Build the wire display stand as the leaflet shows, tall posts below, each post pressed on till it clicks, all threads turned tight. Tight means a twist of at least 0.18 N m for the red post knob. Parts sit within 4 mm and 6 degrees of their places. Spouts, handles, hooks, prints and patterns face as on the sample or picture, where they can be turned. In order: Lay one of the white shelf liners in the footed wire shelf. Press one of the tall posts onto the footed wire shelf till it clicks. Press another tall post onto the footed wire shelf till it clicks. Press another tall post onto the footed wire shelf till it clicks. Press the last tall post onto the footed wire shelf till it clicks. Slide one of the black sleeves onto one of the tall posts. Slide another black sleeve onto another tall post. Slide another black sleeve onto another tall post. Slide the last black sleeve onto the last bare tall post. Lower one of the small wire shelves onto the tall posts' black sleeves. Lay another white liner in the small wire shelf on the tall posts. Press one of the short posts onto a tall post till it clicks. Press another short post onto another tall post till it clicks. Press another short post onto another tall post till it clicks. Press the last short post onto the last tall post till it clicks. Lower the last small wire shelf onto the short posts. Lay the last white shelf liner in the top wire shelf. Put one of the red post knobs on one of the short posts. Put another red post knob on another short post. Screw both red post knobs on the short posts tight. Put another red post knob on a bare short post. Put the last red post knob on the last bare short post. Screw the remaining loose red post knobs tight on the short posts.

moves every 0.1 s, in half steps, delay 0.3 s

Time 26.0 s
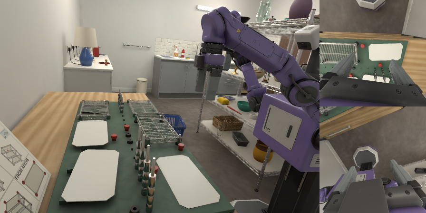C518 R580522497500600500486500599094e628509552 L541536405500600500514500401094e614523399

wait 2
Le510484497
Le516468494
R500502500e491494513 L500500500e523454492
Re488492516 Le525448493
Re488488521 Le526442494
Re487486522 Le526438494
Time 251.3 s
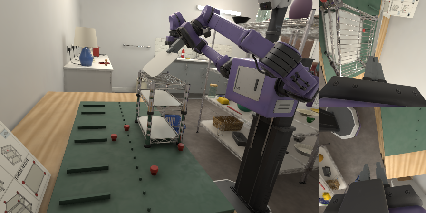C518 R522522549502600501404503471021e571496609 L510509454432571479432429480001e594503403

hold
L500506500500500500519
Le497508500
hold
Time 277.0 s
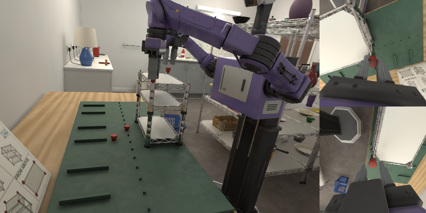C518 R513523486500600500420500440036e530486566 L498530419500600500476500403024e576499400

R502520501
hold
hold
hold
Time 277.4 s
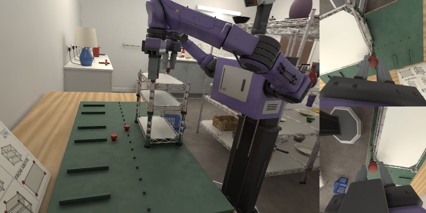C518 R513529486500600500420500440036e529488567 L498530419500600500476500403024e576499400

R500500500500500500464
hold
hold
hold
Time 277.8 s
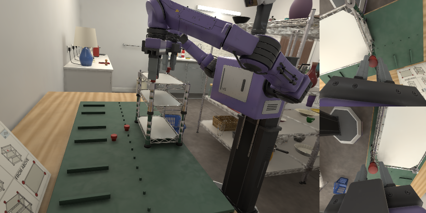C518 R513530486500600500420500440036e529489568 L498530419500600500476500403024e576499400

R502500501499506502500 L502500501501506498500
R500500500499532502500 L502500501501542498500
R500500500500562500500e513482502 L502500501501582498500e490524498
R500500500500586500500 L502500501501614498500
R500500500500598500500 L502500501500628500500
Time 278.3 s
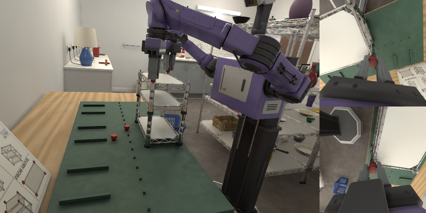C518 R513530486500600500420500441024e529489568 L498530419500600500475500403024e576499400

R502500501500602500500e526468498 L502500501500634500500e493516500
R502500501500602500500 L500500500501636498500e499506502
R502500501502602501500 L500500500501636498500
R502500501500600500500 L500500500501636498500e499502502
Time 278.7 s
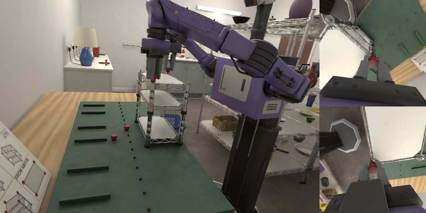C518 R513530486500600500403500477024e531485568 L498530419500600499430500429024e574503400

R502500501500600500500 L500500500500636500500e497500500
R502500501500600500500 L500500500500636500500e500498500
R502500501500602500500 L500500500500634500500e500498500
R502500501500602500500 L500500500500634500500
